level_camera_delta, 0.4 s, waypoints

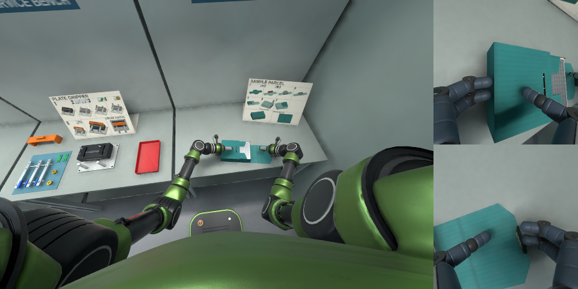R 353 884 452, 6 92 38, 95 6 -29, 44, tips 0 -31 130, 12 30 131, -12 31 130. L 52 849 450, 41 82 40, 91 -38 -15, 43, tips 0 32 129, 12 -28 131, -12 -29 131. Base. Camera 892, 0 87 50, 100 0 0

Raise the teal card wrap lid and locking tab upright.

R496481500500499501499t500500500i500500500m500499500 L500501500500500500499t500500501i500500500m500502499 B500500500
